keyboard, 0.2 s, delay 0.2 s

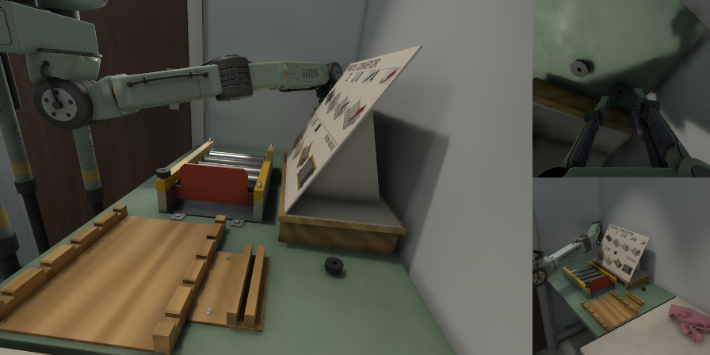R 228 214 839, 12 96 -25, 91 -1 42, 37. Base. Camera 268, 3 36 93, 100 -7 0

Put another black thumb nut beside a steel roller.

> f6
